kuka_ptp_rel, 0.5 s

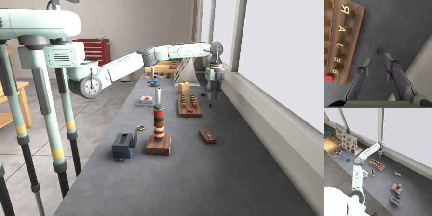R joints -37 106 92 62 -105 -95 57, 862 50 64, 0 0 -100, 99 12 0, 33. Torso joints 601. Base. Camera 377 -977 417, 18 92 -36, 98 -20 0

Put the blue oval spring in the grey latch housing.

PTP_REL {A1 -1.31, A2 -2.00, A3 0.40, A4 1.28, A5 1.87, A6 0.94, A7 4.82}
GRIP(22.7)
